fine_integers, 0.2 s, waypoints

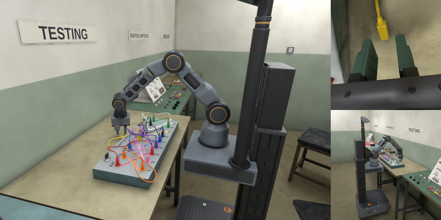R 556 57 39, 10 -18 -98, 87 49 1, 29. Base. Camera 35 958 532, 27 -90 -34, -96 -29 2
55563,5655,3904,14921,25537,-1473,2887,0,0,0

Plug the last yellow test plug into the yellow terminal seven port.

55453,5692,2999,14926,25534,-1470,2887,2,0,-4
